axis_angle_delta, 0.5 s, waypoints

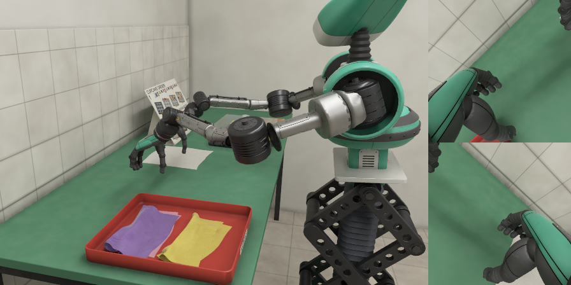R 661 -98 107, 2 1 -100, 99 10 2, 72, tips 15 3 124, 21 91 125, 4 90 125, -12 91 122, -28 93 108. L 664 103 107, 2 -2 -100, -99 14 -2, 73, tips 14 -2 124, 21 -91 125, 4 -91 125, -13 -91 122, -28 -93 108. Base. Camera 147 1219 585, 24 -92 -30, -97 -26 2

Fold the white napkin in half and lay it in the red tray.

right position: 0.0 -0.1 0.0; rotation: -0.76 -0.61 -0.20 0.4; gripper: 7.2; thumb: 0.0 0.1 0.0; index: 0.0 0.0 0.0; middle: 0.0 0.0 0.0; ring: 0.0 0.0 0.0; little: 0.0 0.0 0.0
left position: 0.1 0.0 0.0; gripper: 7.3; thumb: 0.0 0.0 0.0; index: 0.0 0.0 0.0; middle: 0.0 0.0 0.0; ring: 0.0 0.0 0.0; little: 0.0 0.0 0.0
base: 1.6 -14.9 -0.3
